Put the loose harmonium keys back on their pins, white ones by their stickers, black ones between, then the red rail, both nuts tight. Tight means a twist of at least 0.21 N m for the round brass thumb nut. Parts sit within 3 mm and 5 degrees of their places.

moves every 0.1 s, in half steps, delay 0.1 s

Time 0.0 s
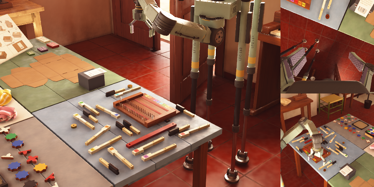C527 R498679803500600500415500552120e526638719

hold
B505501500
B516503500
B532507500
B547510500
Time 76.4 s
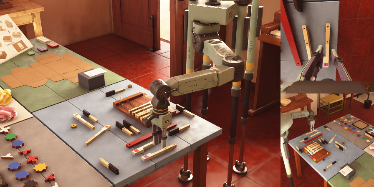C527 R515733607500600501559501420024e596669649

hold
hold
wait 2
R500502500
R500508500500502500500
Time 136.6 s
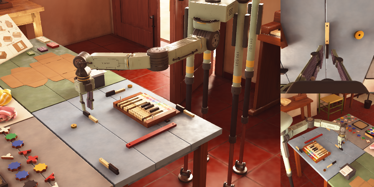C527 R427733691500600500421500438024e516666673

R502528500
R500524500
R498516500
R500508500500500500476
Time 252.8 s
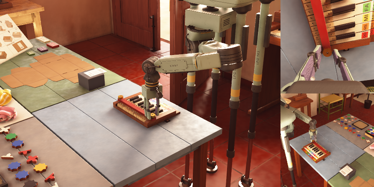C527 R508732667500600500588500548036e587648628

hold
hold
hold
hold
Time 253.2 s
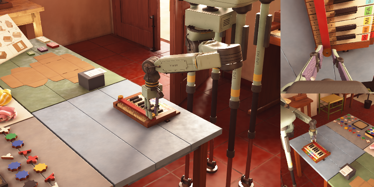C527 R508732667500600500587500549026e587648628

R500500500500526500500
R500500500500554500500
R500500500500584500500
R500500500500604500500
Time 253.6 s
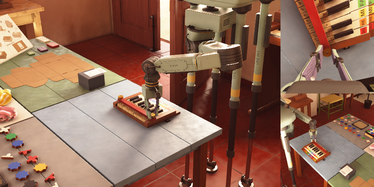C527 R508732667500600500597500526026e587648628

R500500500500612500500
R500500500500616500500
R500500500500618500500
R500500500500618500500e500514498
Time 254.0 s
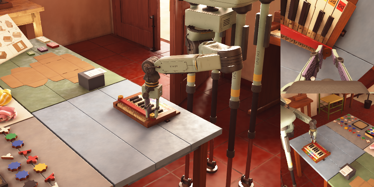C527 R508732667500600500586500448026e587650628

R500500500500616500500
R500500500500618500500
R500500500500614500500
R500500500500616500500
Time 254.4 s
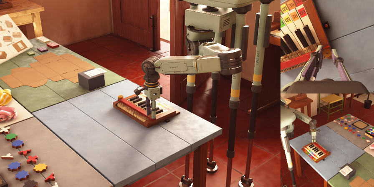C527 R508732667500600500520500402026e587652627

R500500500500618500500
R500500500500616500500e502514498
R502500500500616500500
R502500500500616500500
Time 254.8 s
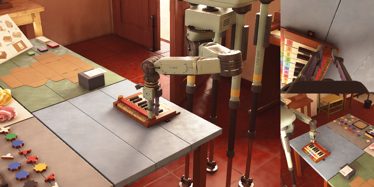C527 R508732667500600500441500419026e587654627

R502500500500618500500
R502500500500618500500
R502500500500614500500
R502500500500616500500
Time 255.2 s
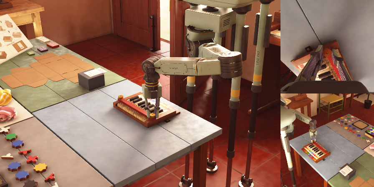C527 R508732667500600500401500490026e588655627

R502500500500616500500
R500500500500618500500
R502500500500620500500
R502500500500614500500
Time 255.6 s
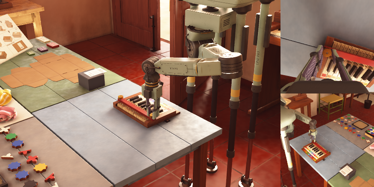C527 R508732667500600500424500565026e588656627

R500500500500480500500
hold
hold
hold
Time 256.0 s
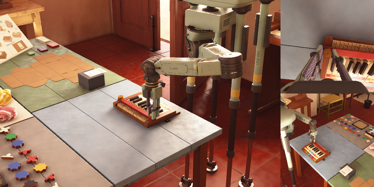C527 R508732667500600500426500568026e588656627

hold
R500500500500508500500
R500500500500520500500
R500500500500534500500
R500500500500542500500
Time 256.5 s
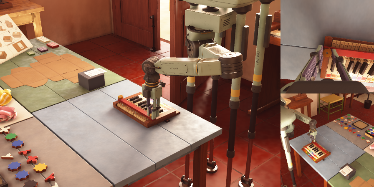C527 R508732667500600500430500571026e588656627

R500500500500546500500
R500500500500548500500
R500500500500542500500
R500500500500532500500
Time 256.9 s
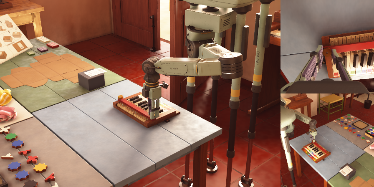C527 R508732667500600500454500589026e588656627

R500500500
R500500500500508500500
hold
hold
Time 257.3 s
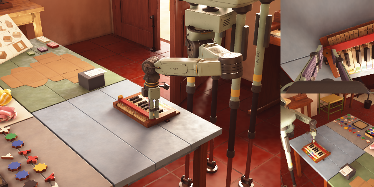C527 R508732667500600500466500594026e588657627

R500500500500500500514
hold
hold
hold
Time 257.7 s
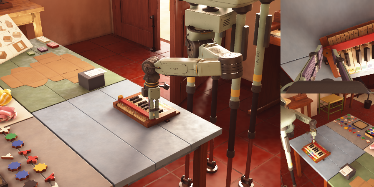C527 R508732667500600500466500594032e588657627

hold
R500496500
R500488500
R500472500
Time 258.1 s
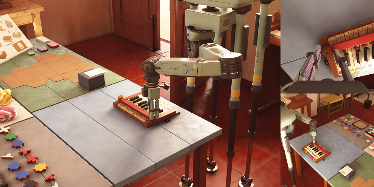C527 R508732667500600500467500594040e588656627

R500454500
R500440500
R500430500
R500428500
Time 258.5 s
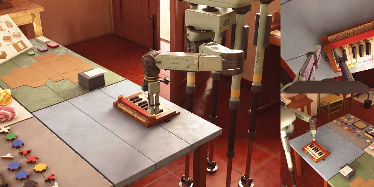C527 R508723667500600500467500594040e589652628

R500426498
R500430498
R500434500
R498446500
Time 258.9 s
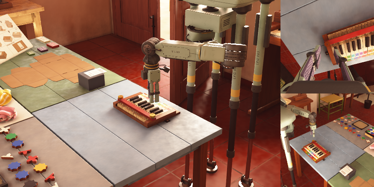C527 R509708667500600500467500594040e591646630

R498462500
R500480500
R500492500
hold
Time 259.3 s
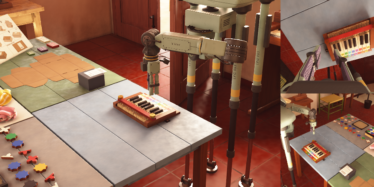C527 R508699668500600500467500594040e591642631

hold
hold
hold
hold
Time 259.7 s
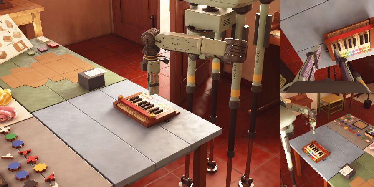C527 R508699667500600500467500594040e591642631

hold
hold
hold
hold
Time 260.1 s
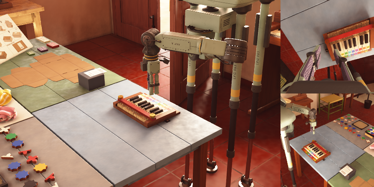C527 R508699667500600500467500594040e591642631

done
